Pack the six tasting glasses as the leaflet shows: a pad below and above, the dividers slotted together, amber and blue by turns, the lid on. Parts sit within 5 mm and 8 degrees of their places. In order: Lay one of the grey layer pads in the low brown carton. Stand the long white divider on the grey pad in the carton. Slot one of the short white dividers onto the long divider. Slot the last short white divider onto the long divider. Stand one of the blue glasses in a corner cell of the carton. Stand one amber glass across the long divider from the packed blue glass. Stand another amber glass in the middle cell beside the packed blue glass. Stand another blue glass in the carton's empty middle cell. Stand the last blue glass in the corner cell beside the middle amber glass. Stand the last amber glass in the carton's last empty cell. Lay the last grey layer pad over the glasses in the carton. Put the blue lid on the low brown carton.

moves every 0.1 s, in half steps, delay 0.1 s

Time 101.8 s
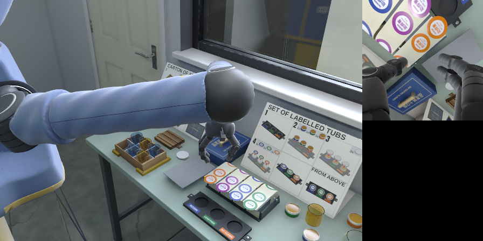C531 R537699506499600501400499505065t500456677i515543678m485543678e520576404

R585494441
R583496439e492506471
R583496439e494504477
R585494441e497510484
R583494441e499510490
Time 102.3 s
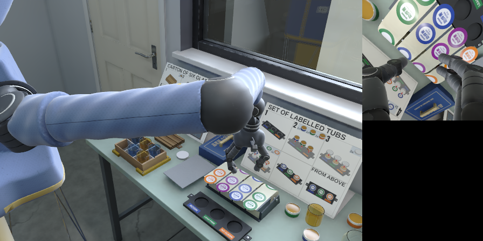C531 R562699489499600501400499504065t500456677i515543678m485543678e518577395

R583496441e500508496
R585494441e502506500
R583494441e505510506
R583494441e507510513
R583496443e508510519
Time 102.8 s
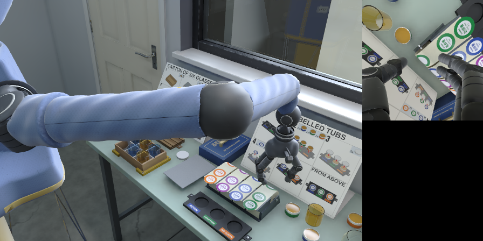C531 R586698472499600501400499504065t500456677i515543678m485543678e518579393

R585494441e512510527
R583494443e513510533
R577496446
R566500453
R547510466
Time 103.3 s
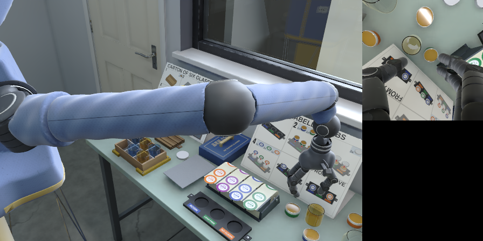C531 R610698457499600501400499504065t500456677i515543678m485543678e520580399

R526520482
R509522493e511532515
Re507524509
hold
hold
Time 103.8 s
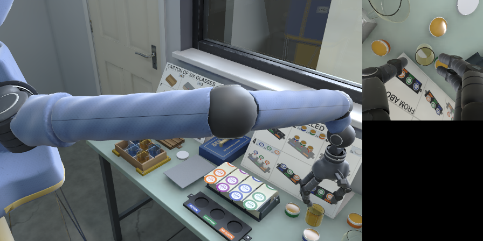C531 R617703451499600500400499504065t500456677i515543678m485543678e522585403

hold
hold
hold
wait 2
R492508501
R490522501
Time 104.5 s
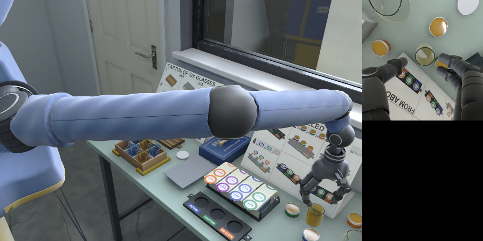C531 R617703452500600500400500504065t500456677i515543678m485543678e522585402

R490536501
R492540501e509540507
R494538501e511548509
R496530500e509542509
hold
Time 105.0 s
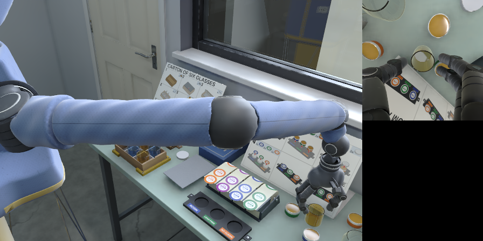C531 R616713452500600500400500504065t500456677i515543678m485543678e523592401

R496498502
hold
hold
R498498500t500504500i500496500m500496500
R498500500t500505500i500495500m500495500
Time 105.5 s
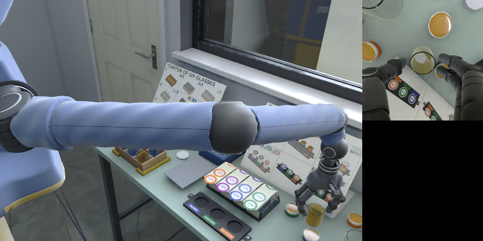C531 R616715452500600500400500504065t500456677i515543678m485543678e523594401

Rt500505500
Rt500505500i500495500m500495500
Rt500505500i500495500m500495500
Rt500505500i500495500m500495500
Rt500506500i500495500m500495500
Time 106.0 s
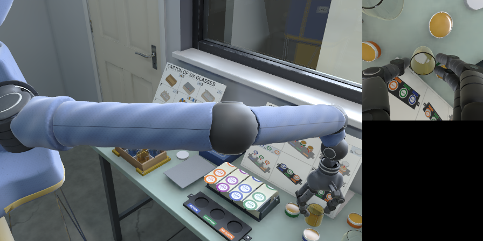C531 R616715452500600500400500504051t500463677i515536678m485536678e523594401

Rt500502499i500499500m500499500
Rt500506498i500497499m500496499
Rt500510497i500494498m500493498
R496494500t500511497i500493498m500492498
R496476502i500492499
R496454502t500510498
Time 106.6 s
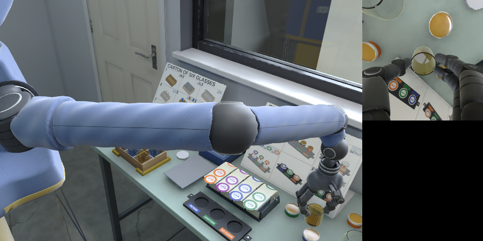C531 R616715452500600500400500504047t500465676i515535678m485535678e523594401

R496426502
R492408503
R475412514
R456430524e491466491
R435456537
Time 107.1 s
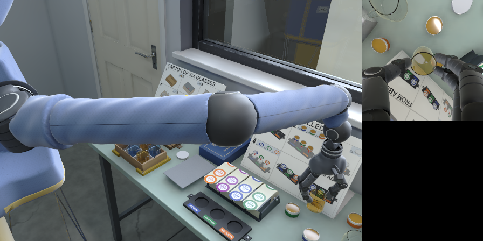C531 R615699453501600501400501504047t500465676i515534678m485535678e521585397

R418476549
R407486554500502502500
R403486554
R403486556e495494490
R403486556e496492496
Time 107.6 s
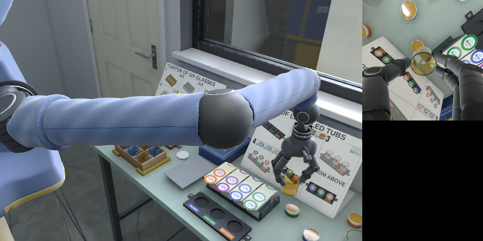C531 R592690466501600500400501505047t500465676i515534678m485535678e517581388

R403486558e498496498
R403488558e500494502
R403488558e497474510
R403486558e499470518
R401486556e501482516
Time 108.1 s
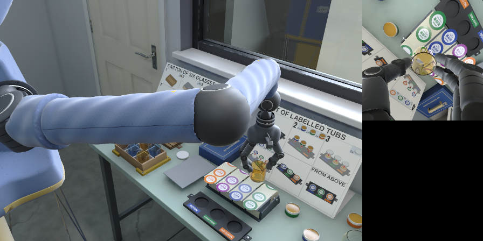C531 R566687480501600500400501505047t500465676i515534678m485535678e515576387

R403488554e504492518
R403488556e506494521
R405488558e508490529
R405488556
R403486558
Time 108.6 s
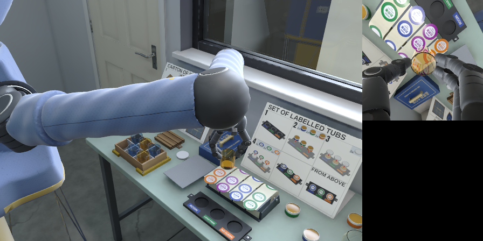C531 R540684495501600500400501505047t500465676i515534678m485535678e515571393

R403486558e504470547
R403488556e500452554
R403486558e501462556
R405486556e505480557
R405486556e507486559
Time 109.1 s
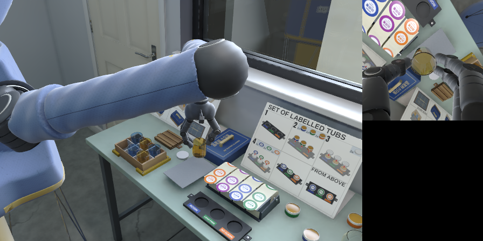C531 R517681509501600500400501505047t500465676i515534678m485535678e516561407

R403488556e507486565
R403488558e504486571
R405486556e502486572
R405486556e500486576
R403488556e497486580
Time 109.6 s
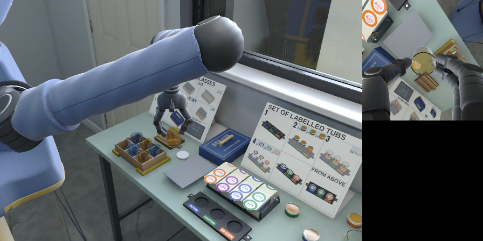C531 R488678525501600500400501505047t500465676i515534678m485535678e517555428

R403488556e495486586
R405488554e491486586
R405488556e487488587
R403490556e482490591
R405498556e482496595
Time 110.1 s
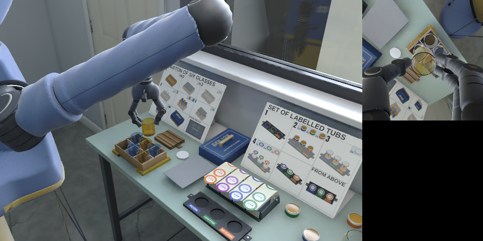C531 R462676540501600500400501505047t500465676i515534678m485535678e514550454

R409512555e482506599
R418536547e486524597
R426560542e490544597
R447580530e499560580
R468586517e507568561
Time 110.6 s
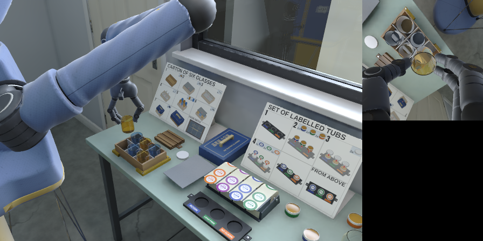C531 R439683553500600499400500505047t500465676i515534678m485535678e507552483

R485570507e511560535
R492550501e511544517
R496524500
hold
hold
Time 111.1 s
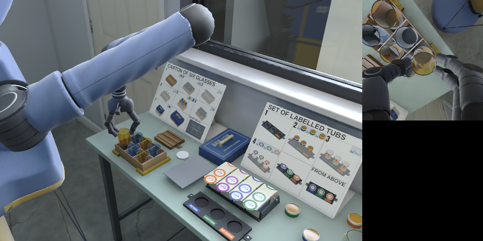C531 R434700556500600500400500505047t500465676i515534678m485535678e508565494

R496498502
hold
hold
hold
R498498500
hold
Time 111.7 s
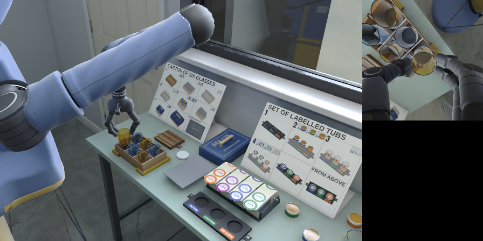C531 R434700556500600500400500505047t500465676i515534678m485535678e508565494

hold
R500510500
R500522500
R500528500
R498530502
R496534500
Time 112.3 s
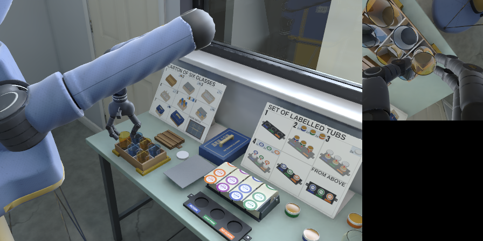C531 R435704556500600500400500505047t500465676i515534678m485535678e509568495

R498532500
R498528500t500509498i500492497
R498524500e501518506
R498514500
hold
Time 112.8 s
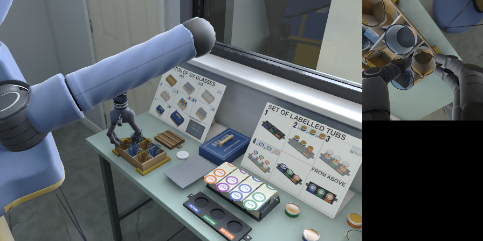C531 R435713556500600500400500505047t500465676i515534677m485534678e510575498

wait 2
Rt500505499i500496499m500496499
R498500502t500499500i500499500m500499500
Rt500498500i500501500m500501500
R496498500t500497500i500503500m500503500
R498488500t500497500i500504500m500504500
R498472500t500495500i500505500m500505500
R496454496i500503501
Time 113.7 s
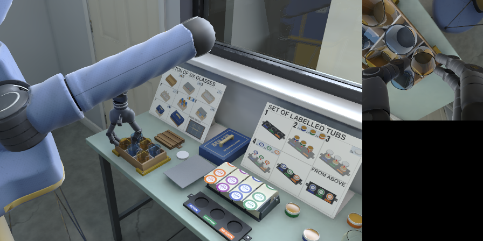C531 R435713556500600500400500505052t500462676i515536677m485536678e510575498

R497442492i500502501
R495438484i500501501
R496440480e497452466
R495452484
R497466490
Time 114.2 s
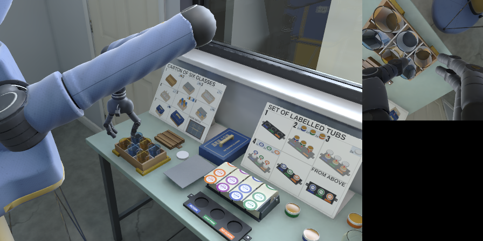C531 R435698552500600500400500505060t500458676i515541678m485540678e509563491

R496484496
hold
hold
R515500493498504500500t500496500i500504500m500505500
R534500483498512500500t500487500i500513500m500513500
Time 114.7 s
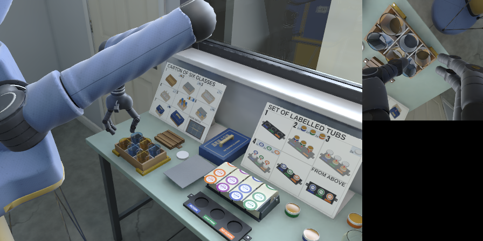C531 R435694551500600500400500505060t500458676i515541678m485540678e509560489

R557502471496520500500t500480500i500521500m500521500
R574506460494526500500t500475500i500526500m500525500e530510424
R582506453494530501500t500475500i500527500m500525500e530510410
R583506447494532501500m500519500e528512404
R579506438492534501500t500488500e526516402
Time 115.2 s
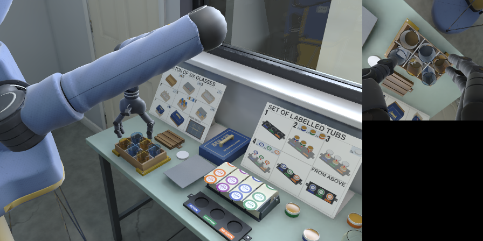C531 R449695543499600497402500521108t500434677i515565679m485564678e516562471

R574506436492534501500e522516402
R572506432494534501500e516516399
R568506425494534501500t500501500
R563506421494532501500t500501500
R557506418494532503500e503520396
